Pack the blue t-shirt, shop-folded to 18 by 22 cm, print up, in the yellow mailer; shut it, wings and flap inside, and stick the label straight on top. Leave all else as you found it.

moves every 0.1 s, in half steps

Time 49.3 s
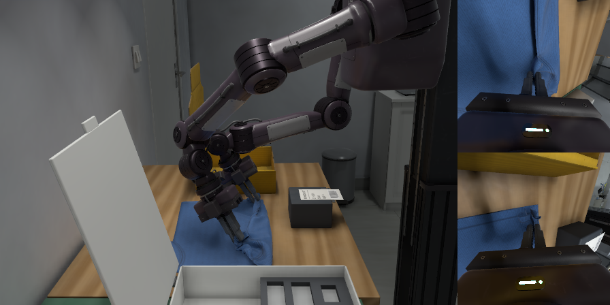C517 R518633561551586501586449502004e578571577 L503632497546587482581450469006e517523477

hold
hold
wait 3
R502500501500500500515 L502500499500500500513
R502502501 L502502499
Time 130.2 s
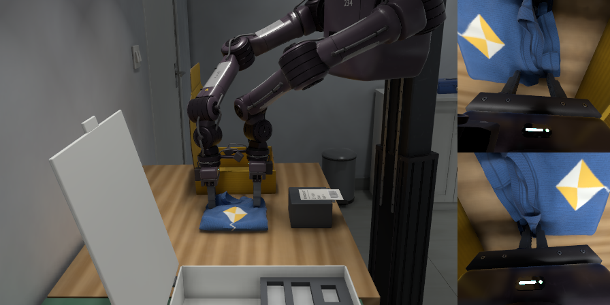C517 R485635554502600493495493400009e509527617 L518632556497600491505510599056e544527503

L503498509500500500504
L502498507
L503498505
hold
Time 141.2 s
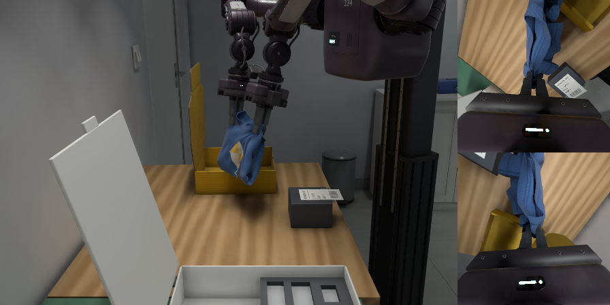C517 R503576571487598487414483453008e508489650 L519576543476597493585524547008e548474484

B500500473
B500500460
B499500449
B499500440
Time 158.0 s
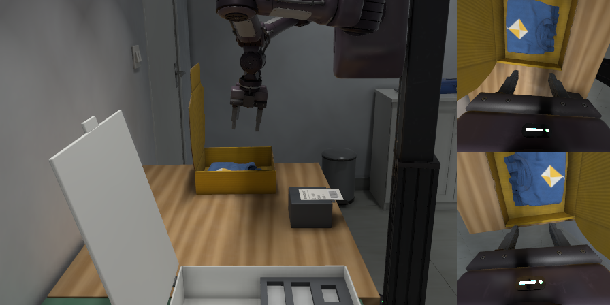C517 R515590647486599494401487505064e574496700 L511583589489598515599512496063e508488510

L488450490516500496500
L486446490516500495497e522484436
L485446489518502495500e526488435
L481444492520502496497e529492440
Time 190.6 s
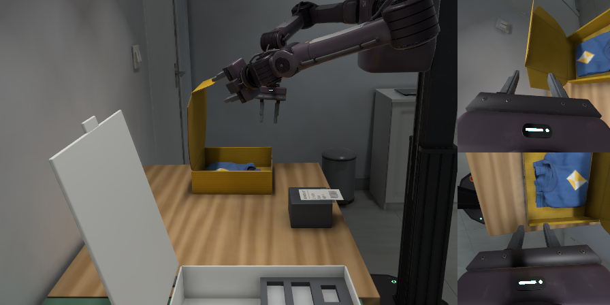C517 R535593647490597480401491506040e580500719 L493550575441533574547588498060e593504480

R498496506498500499500 L502500501499500498500
R495490511 L501500498500500494497
R488486517496500501500 L499500496499500491500
R483482522491500501500 L498502493500500487500
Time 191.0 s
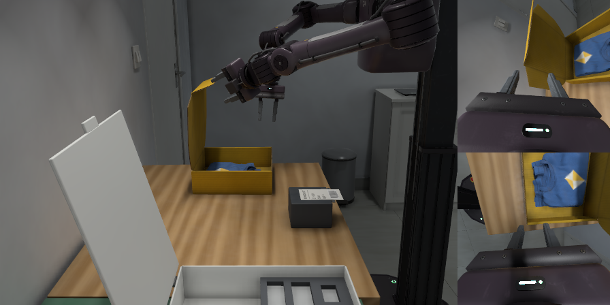C517 R533592649490597478401491506040e581499721 L493551574443536574551586497060e592504480

R480478525489500501500 L497504491499502483500
R474476530490500499500 L495504490498502480497
R469472532490500499500 L493504489498500479497
R467470534489500501503 L491508487499500477496
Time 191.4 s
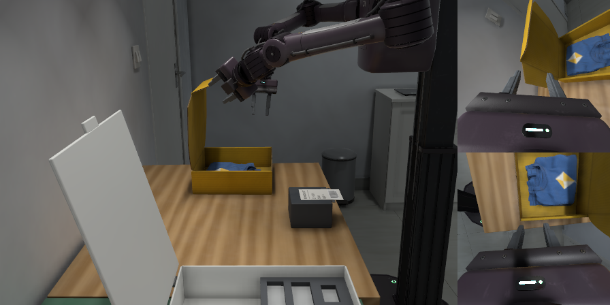C517 R527586655490595470401492506040e586498724 L491552572449545574563577496054e590504481

R464470535487500500500 L490508486497502476500
R460468534485500500500 L489506488497502476500
R460468534485500500500 L488508490497500474500
R458470533487500500504 L488508492497500474497
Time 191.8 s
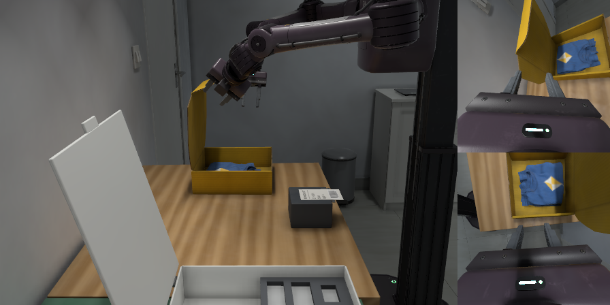C517 R518580663490591461401493507043e588497726 L488554569459555573577564495051e584505483

R457468531487500500500 L488508492497502474500
R457468531487500500500 L486508492497502474496
R458470529487500500500e479488485 L485506493497502474500
R456470528485500500500 L487508496497500474500
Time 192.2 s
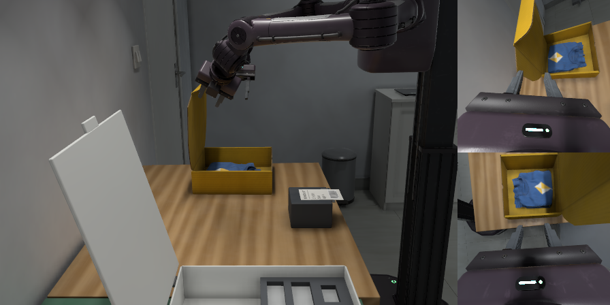C517 R508573669490587452401493508044e586495724 L484556567472563573588547493044e575505488

R454468528484500499500 L485508495497500474500
R452468527484500499497 L485506495497502474500
R449468528483500501500 L482506497497502474500
R448468528481500500500 L480508496497500474497
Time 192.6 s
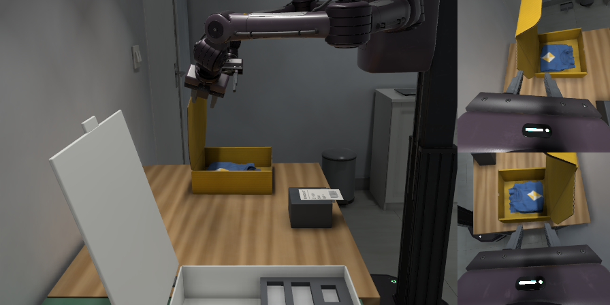C517 R496566676491580441400495508044e579493718 L480558566486568572596528492044e564504497

R449472522482500499500 L480508498497500474500
R450478514484502499500 L479508500497502474500
R453490504487502500497 L478512504497502476500e427466603
R459504492491500501495 L475516507498500480497e435470618
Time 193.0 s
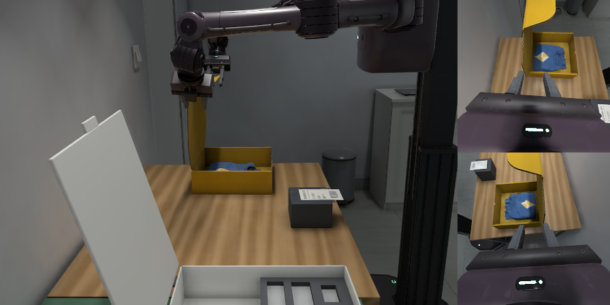C517 R484562679491572431400497509038e566494704 L475561566501570571599508490041e550499513

R468520476 L469522520e448494616
R478534464499500502497 L469530539498500499497e465514600
R489538461 L487536542e480524567
R498532464500502500500 L503536539500498500497
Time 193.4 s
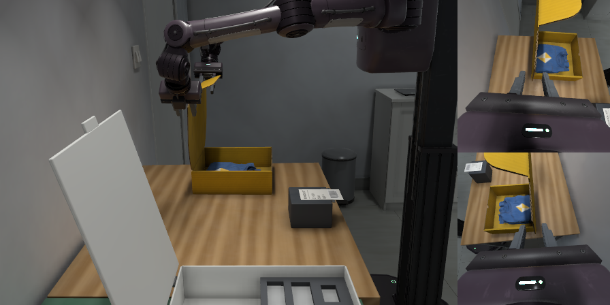C517 R477569672492570430400497508033e560500693 L468567573505571570599503490035e543499532

R503526470 L511534533
R506522473500502500497 L511526526
R506518481 L510520522
R506512487 L510514516
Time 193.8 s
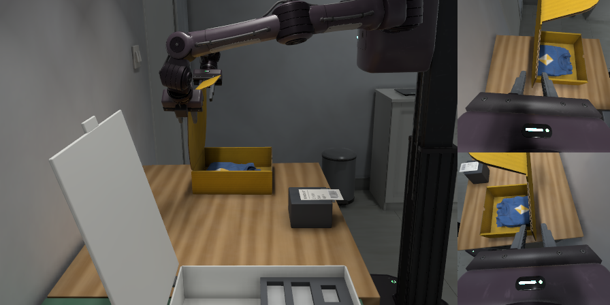C517 R477574667491571430401497510030e560503691 L468574579504571571600503491032e543504534

R506504494 L508506509
L508500502500500500497
hold
hold
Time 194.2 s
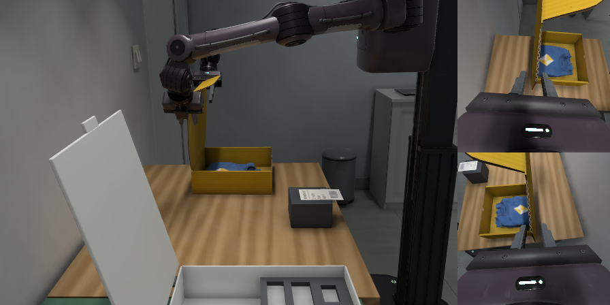C517 R476575666491571430401497510030e560504691 L468575580505571571600503491030e542504535

hold
hold
R507498498
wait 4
R509498497 L510498501
R513496498 L514496502
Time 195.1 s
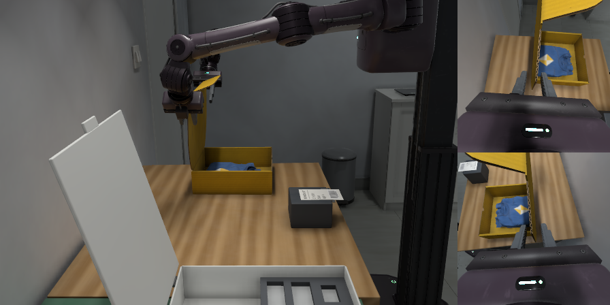C517 R477575666491571430401497510030e560504691 L468575580504571571600503491029e542504535

hold
L512498502
R509498497
hold
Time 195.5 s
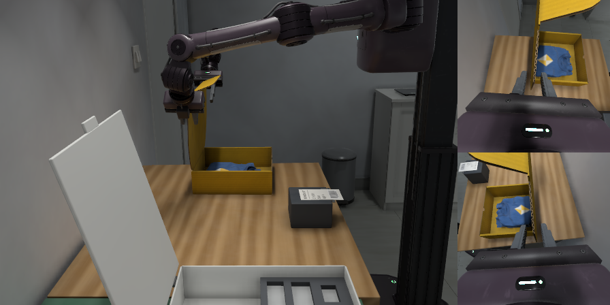C517 R477575666491571430401497510030e560503692 L469575580504571571600503491029e543504533

R507498498499500502497 L508498500500500500497
R507498498499500502497
hold
hold
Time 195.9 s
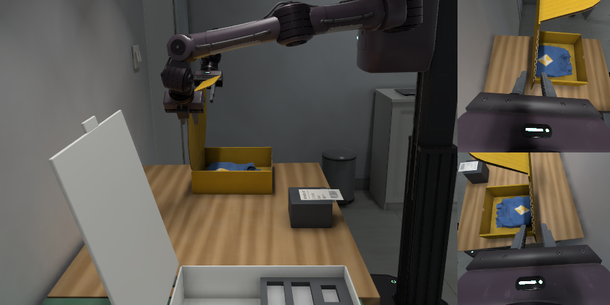C517 R477575666491570430401496510028e560503693 L469575580505571571600503491026e543504533

L508498502499500502497
R506498500500500500497 L508498502499500502497
hold
R507498498500500500497 L508498500500500500497
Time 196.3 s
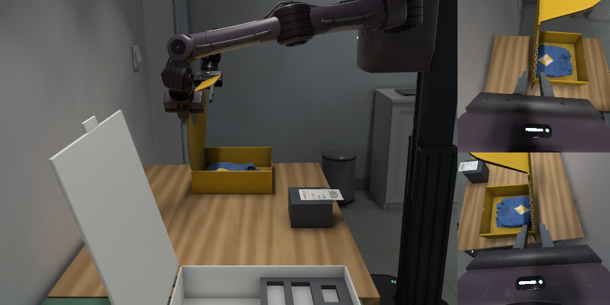C517 R477575666491570430401496509021e560503692 L469575580504571570599504490020e543504533

hold
R509496497500500500497 L508498500500500500497
hold
R507498498500500500497 L510498501500500500497
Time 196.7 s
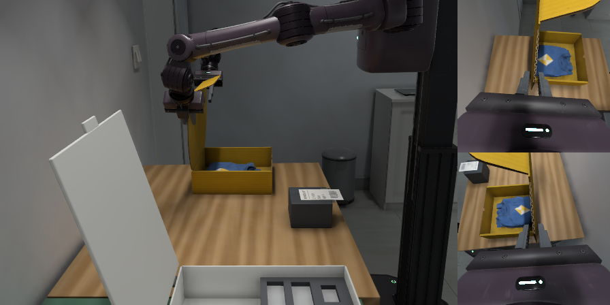C517 R477575666491570430400497509015e560503692 L469575580504571570599504490014e543504533

hold
R507498498500500500497 L508498500500498500497
hold
R508498500500500500497 L508498500500500500497
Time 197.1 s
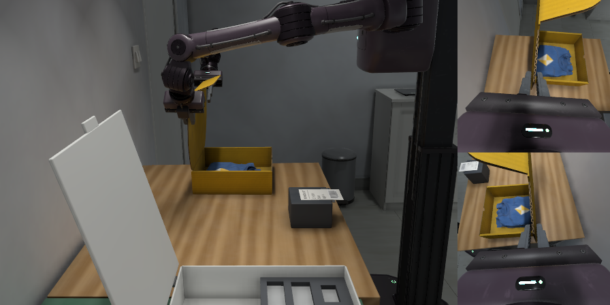C517 R477575666491570430400497509008e560503692 L469575580504571570600503491007e543504533

hold
R507498498500500500497 L508498502500500500497
R507498498
hold
hold
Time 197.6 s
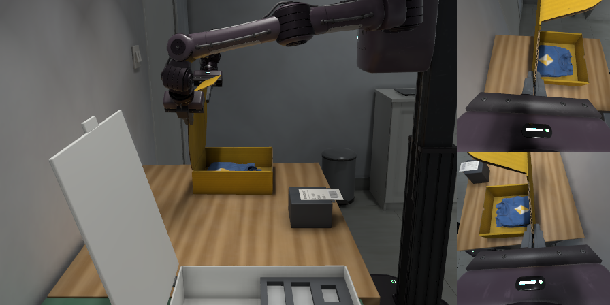C517 R477575666491571430400497509003e560503691 L469575580504571570599503491003e543504533

R509498499500502500497
L510498501500500500506
hold
R507498498500500500506
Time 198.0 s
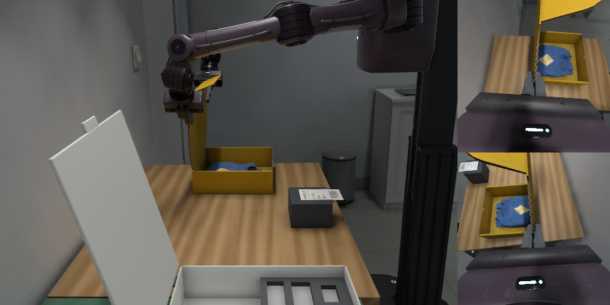C517 R477575666491570430401497510002e560503692 L469575580504571570599503491003e543504533

hold
hold
hold
hold
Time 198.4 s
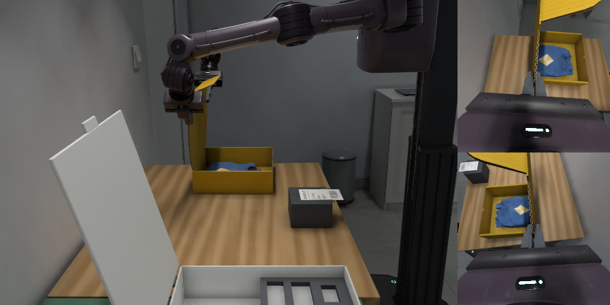C517 R477575666491570430400497509002e560503692 L469575580504571570599503491003e543504533

R509500497500504500500 L512500502502496501500
R511500497500510500500 L514500502502490501500
R516502496500516500500 L516502503502486499500
R518502495498520499500 L518502503502482499500
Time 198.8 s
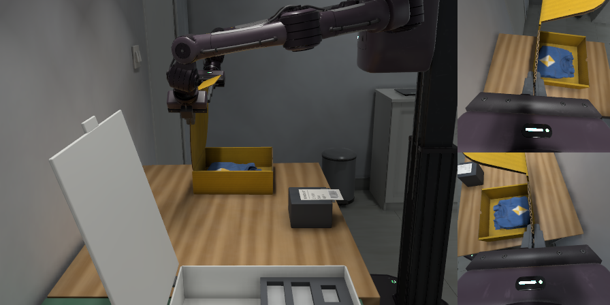C517 R478575666484571431402496518003e563504698 L470575580498571571600504499003e546507525

R519502493498524499500 L520502504502476499500
R519502493498528501500 L520502504502470499500
R519502491496532501500 L522502505502468501500
R519502491496534501500 L519502506504466501500
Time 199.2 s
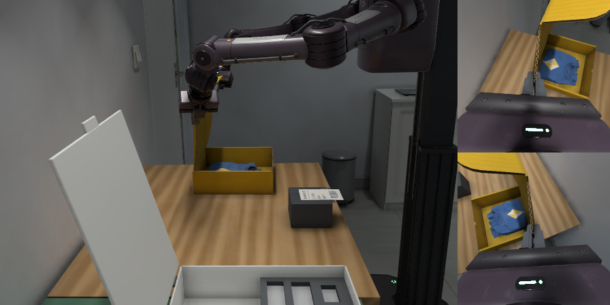C517 R481575665468570436408495540003e577512715 L474575580481570568597505522003e556516508

R517502491496534501500 L519500506504466499500
R517502491496534501500 L519500508504466499500
R516502488496534501500e539512524 L519502508504466501500
R516502488497532503500e534510519 L518502510504466501500
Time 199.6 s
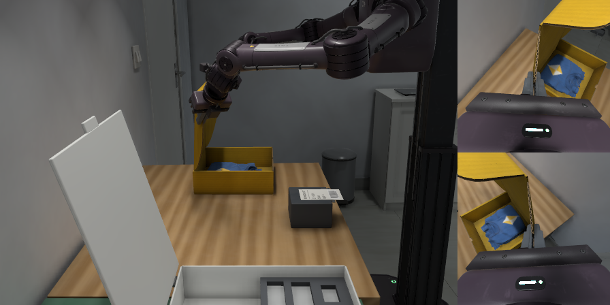C517 R485575663451568446422494563003e589517723 L477575581462568562588506547003e567521499

R516502488497532503500 L518502510504468501500
R517502486497532503500 L518502510504468501500
R515502486497532503500 L517502512503468503500
R515502486497532503500 L519502512503468503500
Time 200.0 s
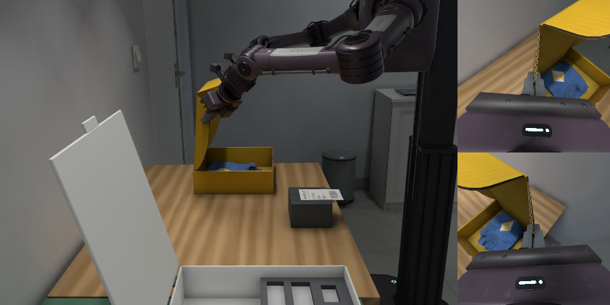C517 R488576661437566459441494580002e597520727 L481575583446566552573506568003e573523495

R515502484496532505500 L519502512505468504500
R517504484496532507500 L519504512505468506500
R518504482496530507500 L519504514505468506500
R516506482496530507500 L519506514506470506500
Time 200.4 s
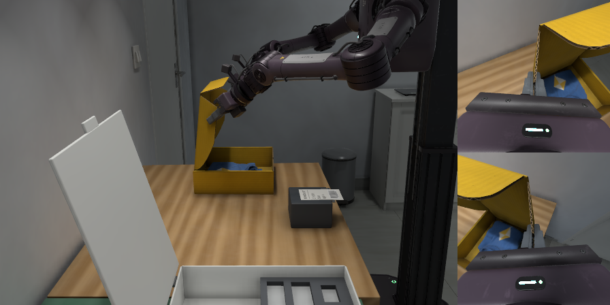C517 R491576659426562475463494593002e600523727 L484576585432562538553507584003e576526494

R516506482495528509500 L519506512506472508500
R515506484495526509500 L519506514506472508500
R515506484495526509500 L517506513506474508500
R513508483495524509500e490520486 L517508512506476508500
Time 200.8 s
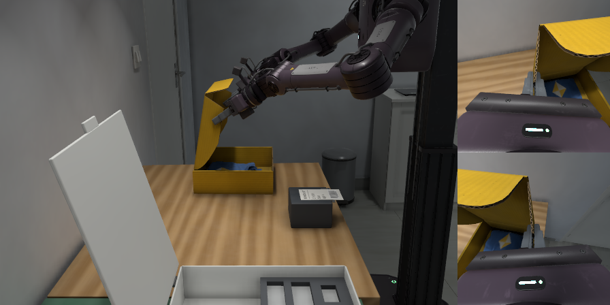C517 R495577656418556491485495599002e601528725 L488577587421556525533505594003e577531496

R513508483495522509500 L517508512506478508500
R513508485495520509500 L517508513508480509500
R515508486495520511500 L517510513507480511500
R515508484495520511500 L517510512507480511500
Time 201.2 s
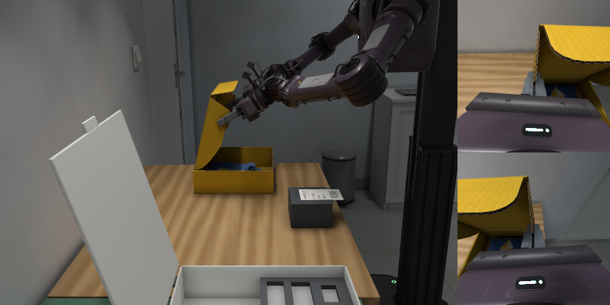C517 R498579654413550504504499600002e599532722 L491579589414550513516502599003e576536500

R513508483496518511500 L518510510507480511500
R513510485496516513500 L516510509507482512500
R515512486496514513500 L516512509505488512500e459504544
R516512488498510514500e457502468 L517512507505490512500e464502541
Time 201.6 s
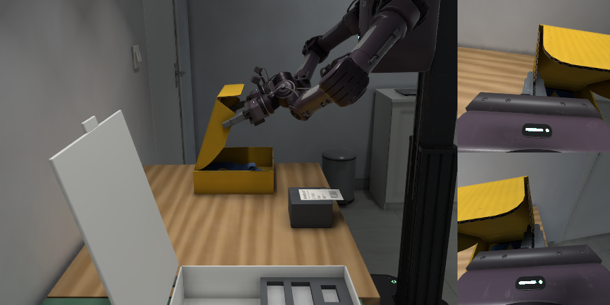C517 R501581652410542514517503599003e591535716 L495581590409542503502497600003e568538509

R516512490500506515500e463502470 L519514506504494514500
R515512492500502513500e471508470 L517514505502496513500
R515512492500502513500e479512473 L518514503502498513500
R514512494500502513500 L516512503503498511500
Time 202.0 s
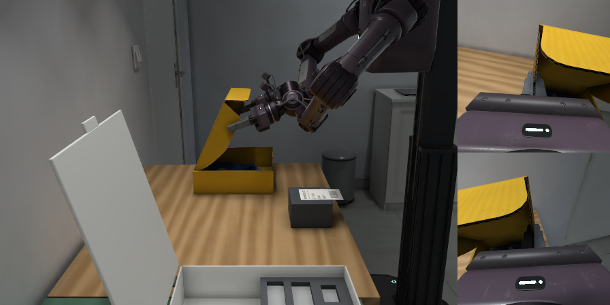C517 R504584651407533517520506598002e585536710 L498584590405533501499495600003e564540517

R512510493501500511500 L514512502501500511500e511524518
R511508493501500509500e503520484 L512510502500500508500e515526511
R508506494502500507500e509520490 L510506503500500506500e515520507
R507504496503498505500e510516495 L508504502501500504500e511514504
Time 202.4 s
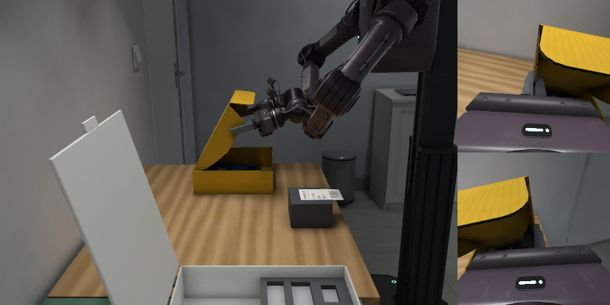C517 R506586650405527518521507598002e585541706 L500586590404527500498494600003e567546520

Re506506500 Le506508502
L503500503
R501498496
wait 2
R504500495501500502500 L506502502499502502500e508506500
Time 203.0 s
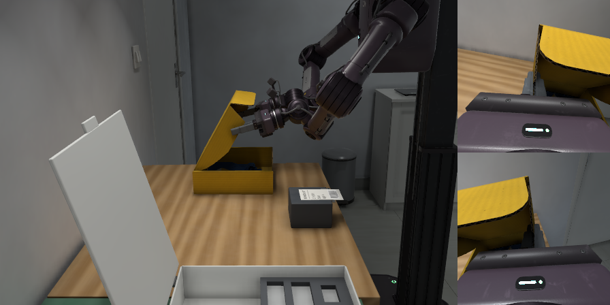C517 R506586650405526518520506598002e586542706 L500586590403526500498494600003e568547520

R507504496501498504500e511516493 L510506503500502506500e518516501
R510508495501498509500e521526492 L512510502500502508500e530528503
R514510496503498511500e524530489 L514512502501502511500e539534503
R514512494502498513500e531534487 L516514501500502513500e540532506
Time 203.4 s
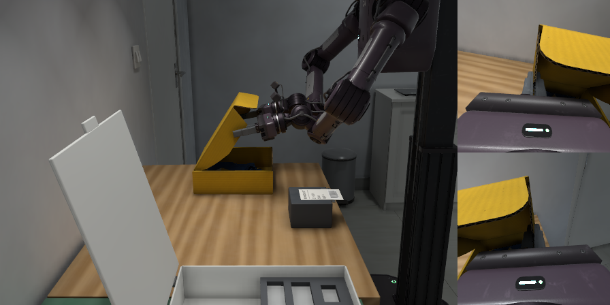C517 R508588650404520518520507598002e590547704 L502588590402520501499493600003e575552520

R514514494502498513500e540538487 L516516501500502515500e536528507
R516514496504498516500e538536484 L516516501500502515500e533526510
R516516496504496516500e534530485 L516516501500502515500e531524509
R513516498504496516500e530526484 L516516501500504515500e528522511
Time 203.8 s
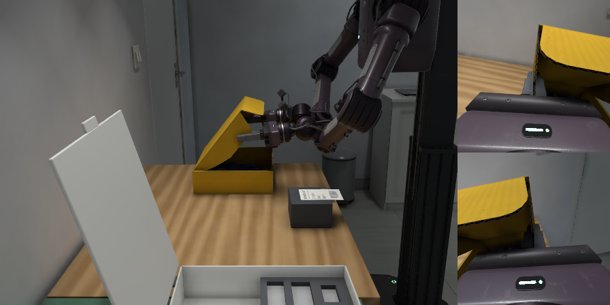C517 R511592650402510517518507598002e598555701 L505592589400509501501493600003e582558522

R516516496505498516500e527526481 L515518500498504514500e528520511
R516516496506498514500e525524478 L515518500497504516500e527518515
R513516498506496514500e525522478 L515518500497504516500e524518516
R511516497506496514500e523520480 L513518500498504514500e524518518
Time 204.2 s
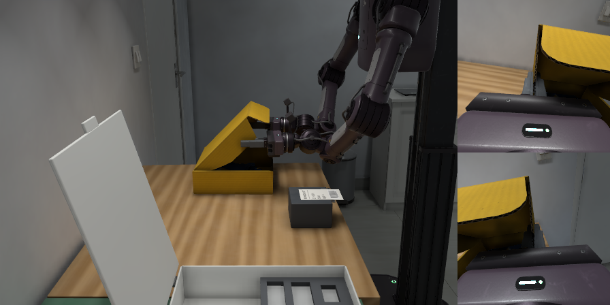C517 R514596650401498515515506599002e605560697 L508596589400498504504494600003e588562524

R511516497504496514500e522520477 L513518500498504514500e524516518
R511514499505496512500e519518479 L512516502498504514500e519514518
R509512499505498510500e515514479 L510514501496504511500e518512518
R507510498504498507500e512512483 L508510500498502508500e515510513
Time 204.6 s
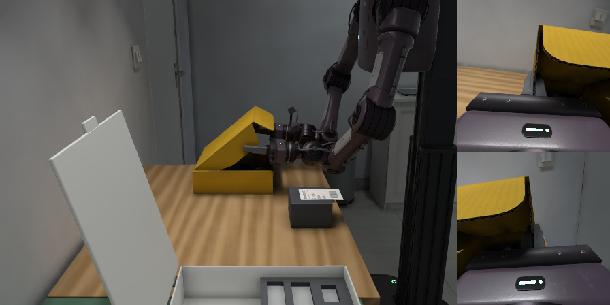C517 R516600650401489513513504599002e609564693 L510599588401489506506496600003e593565527

R505506497503498505500e510508488 L506506502498502506500e512508510
hold
R503498497501500502500 L503500503
hold
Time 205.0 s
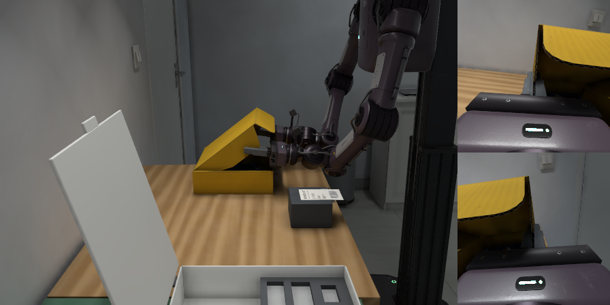C517 R516601650402487512512503599002e611565691 L510601588401487506507497600003e595566528

hold
R501496498501498502519
hold
hold
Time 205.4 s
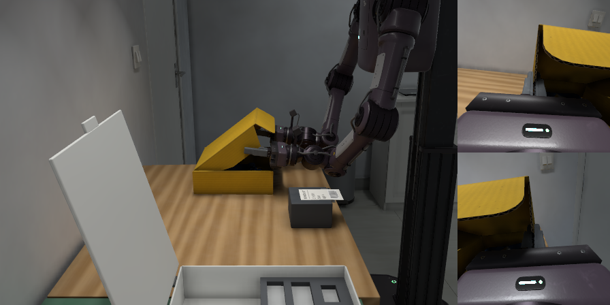C517 R516601650402486512512503599002e611565691 L510601588401486506507497600003e595566528

hold
hold
hold
R504500499500500500500
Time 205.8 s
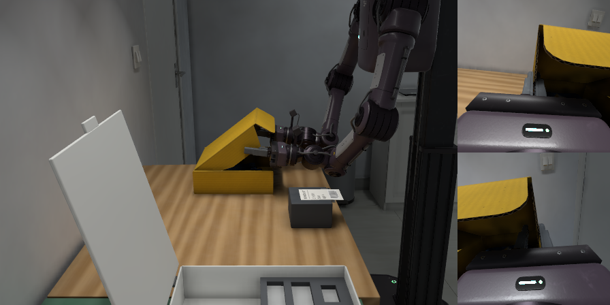C517 R516601650402486512511503599021e610565691 L510601588401487507507497600003e595566528

R515502498e513504498
R528504498e530508497
R545506497e545512497
R557508497500500500503e555510498
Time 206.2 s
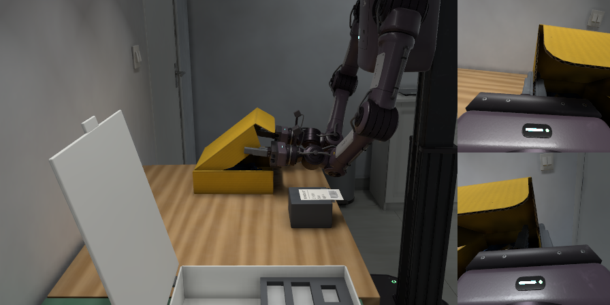C517 R522602649402486512511503599021e617566691 L510601588401487507507498600003e595566528

R553506497502498499500e551506503
R542502500503496497500e543498515
R530498511507488492500e535482544
R522494525512482487497e533464571
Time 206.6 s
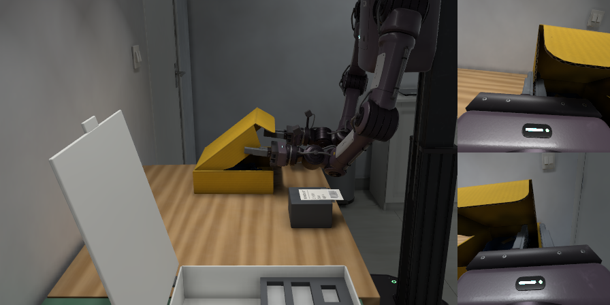C517 R531603650401490507507500600024e627565696 L510601588401487507508498600003e595566528

R517488539513480485500e533450583
R516484545513480485497e526440585
R512480541513480485497
R509480532513480485497
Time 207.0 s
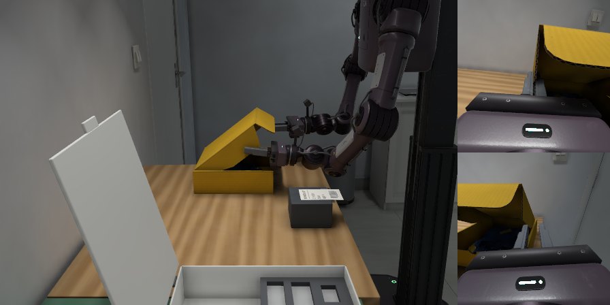C517 R534599659400502491491490599021e633552714 L510601588401487507507498600003e595566528

R505482516513480485500
R500484506513480483496
R496482501513478483500
R494480498513478485500
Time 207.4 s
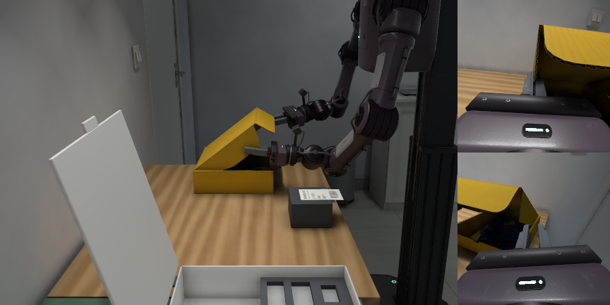C517 R534596662404516476474482595017e631538726 L510601589401487507507498600003e595566528

R492480498513480485500
R488478498513480485500
R486476498513480485500
R484476497513480485497
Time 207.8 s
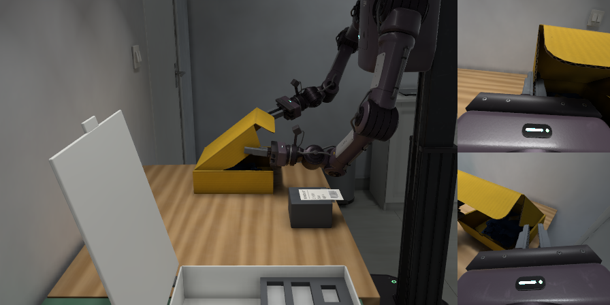C517 R532591662411530464457477587017e630525733 L510601589401487507507498600003e595566528

R482476499513480485500
R479478500515480484496
R477480499515478484500
R478480497513478483500
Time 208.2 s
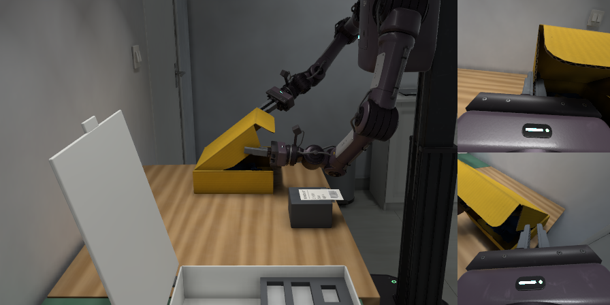C517 R526587662422544455441474577013e628516736 L510601589401487507507498600003e595566528

R477482499513480483500
R477486499513480483500
R475488499513480483500
R475490499513480485496
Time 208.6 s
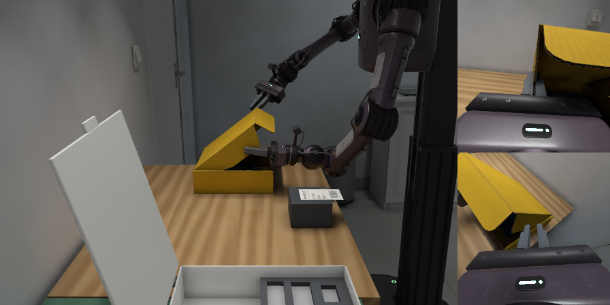C517 R521583662436558450427475564013e624515736 L510601589401487507507498600003e595566528

R475494499513480485500
R473498498513478483500
R471502491513480483500
R465502483513480483500
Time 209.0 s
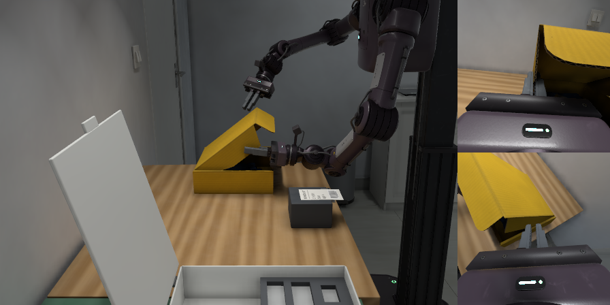C517 R514583662451569447416479549009e613519733 L510601589401487507507498600003e595566528

R459506471515480484500
R451508456515480484497
R446510444513480483500
R446510437513480483500
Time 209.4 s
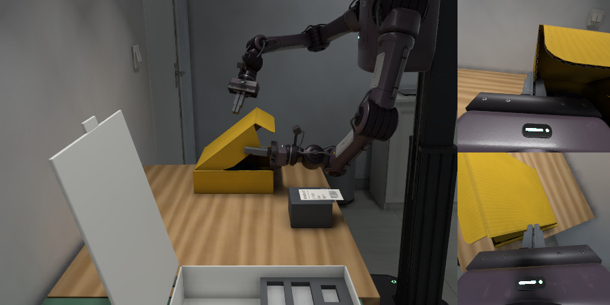C517 R503585653469580448407486533002e591524722 L510600589401487507507498600003e595566528

R449512434515480486500e388484414
R453514433515480486497
R463516436515480486500
R476518440513482485500
